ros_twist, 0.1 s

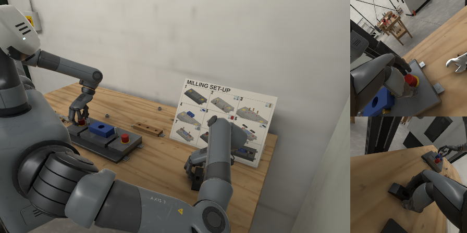R 524 -149 18, 0 0 -100, -60 80 0, 27, tips 17 25 123, 25 69 125, 6 69 124, -13 40 63. L 298 457 66, 0 0 -100, 93 37 0, 47, tips 17 -15 124, 26 -78 125, 6 -78 125, -13 -40 66. Base. Camera 46 -587 637, 55 68 -49, 78 -63 2

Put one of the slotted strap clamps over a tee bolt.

right_twist: {linear: {x: -0.027, y: 0.083, z: 0.116}, angular: {x: -0.04, y: -0.01, z: 0.22}}
right_gripper: {position: 0.012}
right_thumb: {thumb_x: 0.000, thumb_y: 0.000, thumb_z: 0.000}
right_index: {index_x: 0.000, index_y: 0.000, index_z: 0.000}
right_middle: {middle_x: 0.000, middle_y: 0.000, middle_z: 0.000}
right_ring: {ring_x: 0.000, ring_y: 0.000, ring_z: 0.000}
left_twist: {linear: {x: 0.040, y: -0.023, z: 0.132}, angular: {x: 0.00, y: 0.00, z: 0.22}}
left_gripper: {position: 0.047}
left_thumb: {thumb_x: 0.000, thumb_y: 0.000, thumb_z: 0.000}
left_index: {index_x: 0.000, index_y: 0.000, index_z: 0.000}
left_middle: {middle_x: 0.000, middle_y: 0.000, middle_z: 0.000}
left_ring: {ring_x: 0.000, ring_y: 0.000, ring_z: 0.000}
cmd_vel: {linear: {x: 0.000, y: 0.000}, angular: {z: 0.00}}
